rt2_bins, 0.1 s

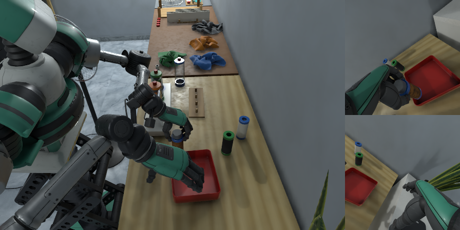R 421 -251 304, 0 0 -100, 100 0 0, 96, tips 15 -12 123, 21 106 124, 4 106 125, -13 107 122, -28 104 102. L 429 3 176, 0 1 -100, -99 -12 0, 36, tips 15 -22 124, 21 -72 126, 4 -73 125, -12 -66 122, -28 -68 110. Base. Camera 440 -583 806, -3 75 -66, 100 0 -4

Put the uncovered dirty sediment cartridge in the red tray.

0 128 128 128 128 128 128 0 128 128 128 128 128 128 128 128 128 128 128 128 128 128 128 129 128 124 128 128 128 199 128 128 128 128 128 128 128 128 128 128 128 128 128 128 128 128 128 128
